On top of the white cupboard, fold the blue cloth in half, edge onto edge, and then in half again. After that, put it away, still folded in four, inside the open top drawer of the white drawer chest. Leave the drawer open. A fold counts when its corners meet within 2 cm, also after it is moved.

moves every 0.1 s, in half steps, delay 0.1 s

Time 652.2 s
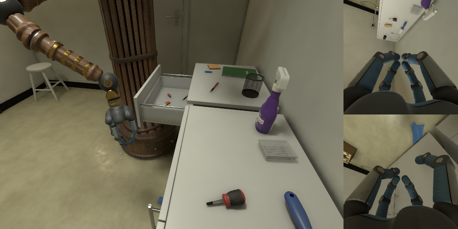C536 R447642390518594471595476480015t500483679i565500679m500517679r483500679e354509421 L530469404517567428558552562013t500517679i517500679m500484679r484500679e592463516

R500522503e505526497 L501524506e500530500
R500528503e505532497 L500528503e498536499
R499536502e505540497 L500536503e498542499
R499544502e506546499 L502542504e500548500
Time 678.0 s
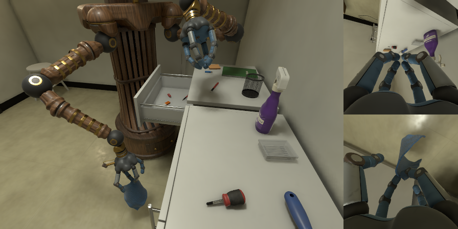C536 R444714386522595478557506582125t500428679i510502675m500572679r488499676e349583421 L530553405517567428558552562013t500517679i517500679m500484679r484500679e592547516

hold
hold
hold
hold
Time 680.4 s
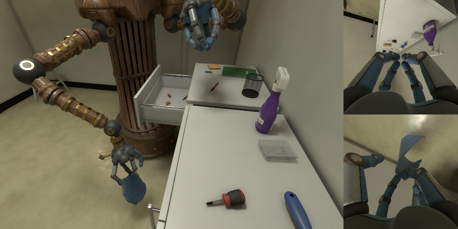C536 R444696386521595478557506582125t500428679i510502675m500572679r489499676e348566421 L530535405517567428558552562013t500517679i517500679m500484679r484500679e592531516

R502454501e504460498 L500456503e498460499
R499458502e504464498 L500460503e498464499
R499462502e504466498 L500464503e498468499
R500464503e505466497 L500464503e500470497
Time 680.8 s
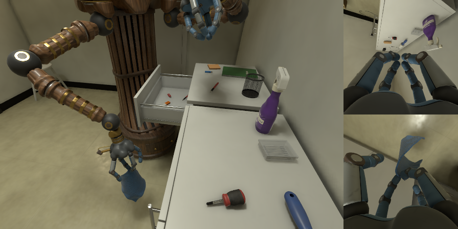C536 R444687386521595478557506582125t500428679i510502675m500572679r489499676e348557421 L530526405517567428558552562013t500517679i517500679m500484679r484500679e591522516

R502466501e507468498 L500466503e500470497
R502460501e506464499 L500462503e500466500
R499454502e504460498 L502456504e500460500
R499456502e504460498 L501456506e498462499
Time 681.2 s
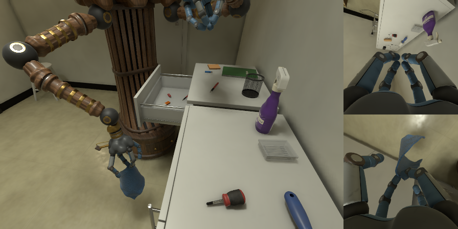C536 R444679386522595478557506582125t500428679i510502675m500572679r488499676e349549421 L530518404517567428558552562013t500517679i517500679m500484679r484500679e592514516

R500460503e507464498 L499460504e500464497
R502458501e507460498 L500458503e500462497
R502454501e505458497 L500454503e498458499
R500458503e505464497 L500458503e498464499
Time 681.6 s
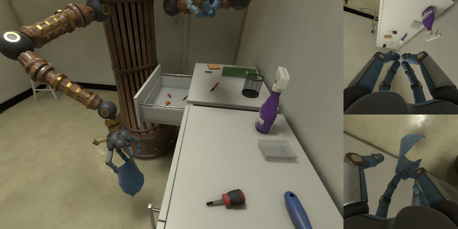C536 R444669385522595478557506582125t500428679i510502675m500572679r488499676e349540421 L530509405517567428558552562013t500517679i517500679m500484679r484500679e592505516

R500466503e504470498 L500466503e500472497
R499464502e506468499 L500466503e500470497
R499458502e507462498 L502460504e500464500
R500456503e505460497 L501456506e498462499
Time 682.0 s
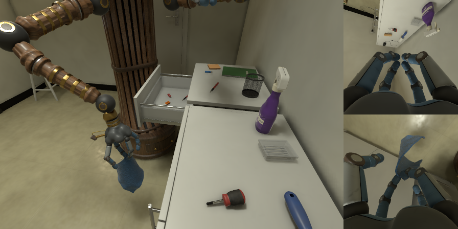C536 R444661386521595478557506582125t500428679i510502675m500572679r488499676e348532421 L530501404517567428558552562013t500517679i517500679m500484679r484500679e592497516

R500462503e507466498 L499460504e498466499
R502462501e507466498 L500462503e500466497
R502456501e505460497 L500458503e498462499
R500460503e505464497 L502462504e498466499
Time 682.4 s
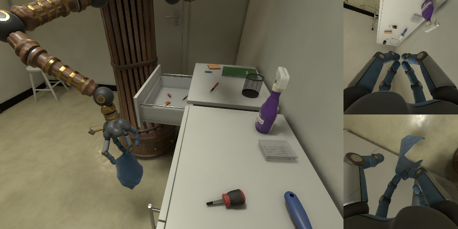C536 R444653386522595478557506582125t500428679i510502675m500572679r488499676e349523421 L530492405517567428558552562013t500517679i517500679m500484679r484500679e592488516

R499466502e506470499 L502466504e500472497
R499460502e506464499 L500460503e500466497
R502452501e505458497 L500454503e498458499
R500460503e507464498 L499460504e498464499
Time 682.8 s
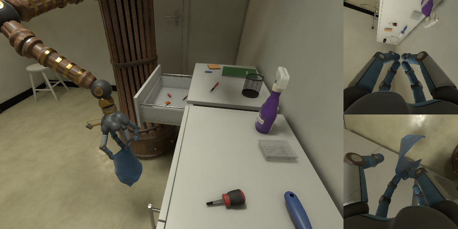C536 R444644385522595478557506582125t500428679i510502675m500572679r488499676e348515421 L530484404517567428558552562013t500517679i517500679m500484679r484500679e592480516

R500462503e507464498 L501462506e500466497
R500458503e507460498 L502458504e500462497
R500458503e507460498 L502458504e498462499
R500464503e507466498 L500464503e500464500
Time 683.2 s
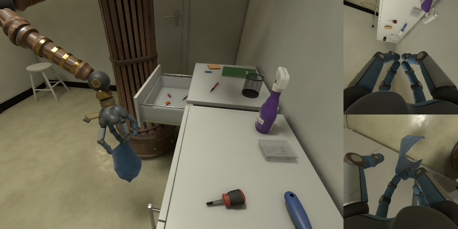C536 R444635386522595478557506582125t500428679i510502675m500572679r488499676e348505421 L531475405517567428558552562013t500517679i517500679m500484679r484500679e592470516

R500472503e507474498 L500472503e500472500
R500478503e507482498 L499478504e500482497
R502486501 L499486504e498494496
R500492500 Le500496500
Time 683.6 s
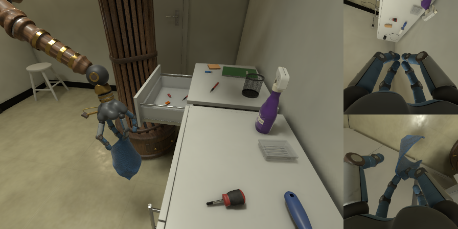C536 R444630386522595478557506582125t500428679i510502675m500572679r488499676e349499421 L530469405517567428558552562013t500517679i517500679m500484679r484500679e592464517

L502496504
hold
hold
hold
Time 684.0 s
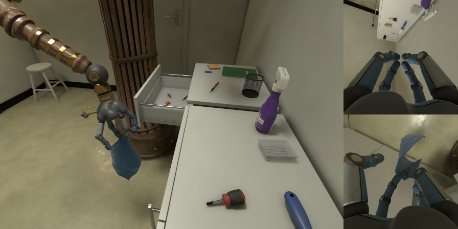C536 R444630385522595478557506582125t500428679i510502675m500572679r488499676e349499421 L530469405517567428558552562013t500517679i517500679m500484679r484500679e592463517

hold
L500498503
hold
hold
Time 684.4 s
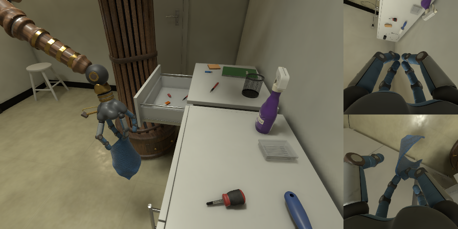C536 R444630385522595478557506582125t500428679i510502675m500572679r488499676e349499421 L530469405517567428558552562013t500517679i517500679m500484679r484500679e592463517

hold
R505482497497492500500 L497520510500496500500
R512466491497484500500 L492544517500492500500
R517452485497478500500 L487566523498488499500
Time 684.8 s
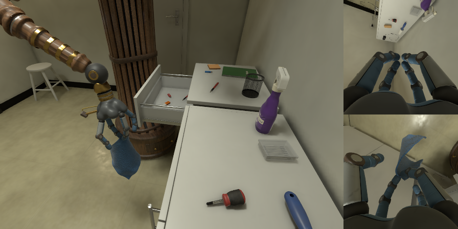C536 R445628385522595478554507584125t500428679i510502675m500572679r488499676e349497421 L530473406519567428557552564013t500517679i517500679m500484679r484500679e592464517

R519444479494474501500 L483580528498486499500
R521438476493470499500e522438482 L481590528500484500500e492542491
R521436476496470499500e510454490 L481590528500484500500e491542488
R521438476496470499500e513452490 L479590530500484500500e488546486
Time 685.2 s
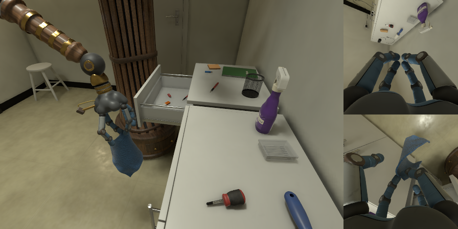C536 R449615379527594479535511593125t500428679i510502674m500572679r489498676e352484417 L527491411527566430550553569013t500517679i517500679m500484679r484500679e591472515

R520440478496470499500e521442489 L479592530500484500500e487548484
R524438476493470499500i486498492e523448487 L483590528498484499500e481550482
R530444475493470499500e513476493 L483590528500484500500e482548484
R539452473496470499500e519486492 L481590528500484500500
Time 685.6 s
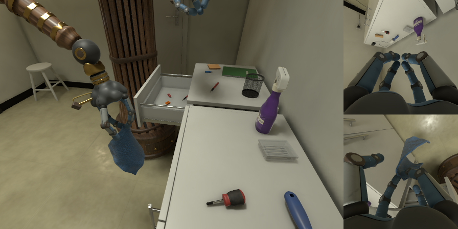C536 R455602374531593482513515598125t500428679i509502675m500572679r488498676e355473415 L523512416535566433541553574013t500517679i517500679m500484679r484500679e589483512

R546458470496472499500i485498491 L481590528500484500500
R562466467496474499500 L482590529500484500500
R574474464497474498500 L482590529500484500500e471554485
R578484465497476498500i485498490 L481592528500484500500e470554486
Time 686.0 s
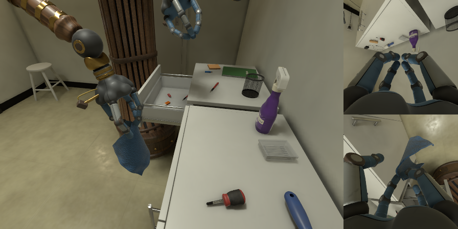C536 R467594366536592487492518598125t500428679i509502675m500572679r488498676e361470412 L519532422543565438532554578013t500517679i517500679m500484679r484500679e584495509

R577488467497478498500 L481590528500484500500e467556487
R572492470497480498500 L481590528500484500500e467558490
R562492473497484498500 L482590526498484499500e468556492
R556498483497490498500 L483588528498484499500e465558496
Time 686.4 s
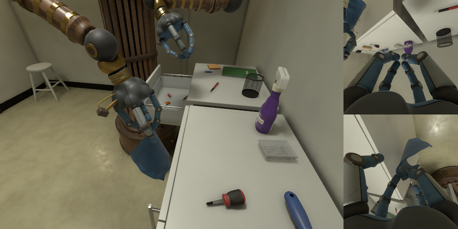C536 R483592358539592492476519595125t500428679i509503675m500572679r488497676e373476408 L515553428551565443522554581013t500517679i517500679m500484679r484500679e577507506

R555502492500492497500 L482584529500486500500e466556498
R554504496501494498500 L483574525500488500500e466550498
R552504495500496497500 L487562520500488500500e472542501
R553504501500494497500 L490548515500492500500e479530501
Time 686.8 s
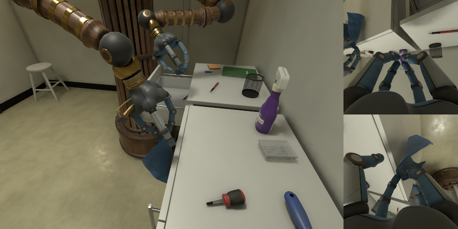C536 R495593355541591495470519594125t500428679i508503675m500572679r488497676e383482406 L511571433557564449514554583013t500517679i517500679m500484679r484500679e569519506

R553504504501494498500 L494534511500494500500e486522502
R553502506498494499500 L497516508
R554500509498494499500
R553500514498494499500
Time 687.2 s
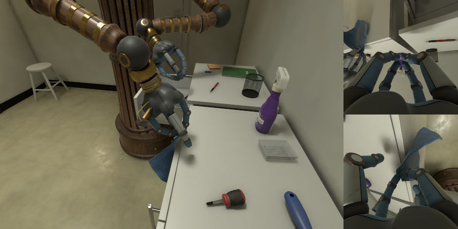C536 R507595356542591497466519592125t500428679i508503674m500572679r488497676e393487406 L510578435559564451510554583013t500517679i517500679m500484679r484500679e565524506

R552502515497494500500e556512501
R552500518497494500500e552506502 L500498503
R552496521e552510502
R548498523498496499500e549514503
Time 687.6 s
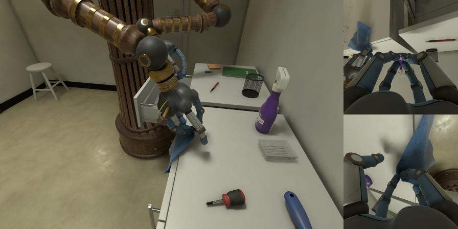C536 R519595359542591499462519590125t500428679i508503674m500572679r488497676e404489406 L510578435559564451510554583013t500517679i517500679m500484679r484500679e566524506

R548498523498494499500e543512506
R549500528497494500500e549512506
R548498530497496500500e546510506
R545498533500496500500e542508508
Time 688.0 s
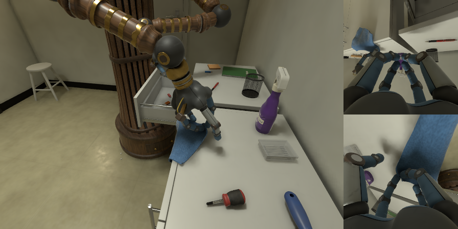C536 R530596364542591499458520588125t500428679i508503674m500572679r488497676e413490406 L510578435559564451510554583013t500517679i517500679m500484679r484500679e566524506

R544498535500496500500
R542498538
R540498539498498499500
R539498538e538502507
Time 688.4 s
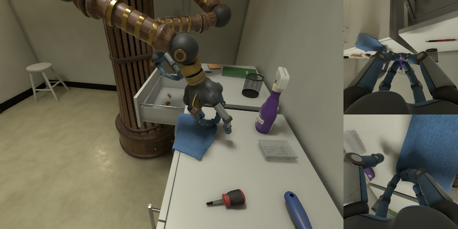C536 R540596371542591500456520588125t500428679i508503674m500572679r488497676e420490407 L510578435559564451510554583013t500517679i517500679m500484679r484500679e565524506

R540500539500496500500e540500511
R540498539
R540498539497498500500
R539498538497498500500
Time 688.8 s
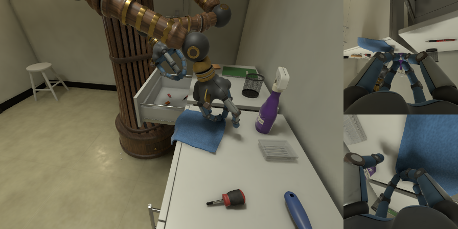C536 R549596379542591501454520586125t500428679i508503674m500572679r488497676e427489409 L510578435559564451510554583013t500517679i517500679m500484679r484500679e565524506

R537498537498496499500
R531498532e533506510
R523498526
R513498516
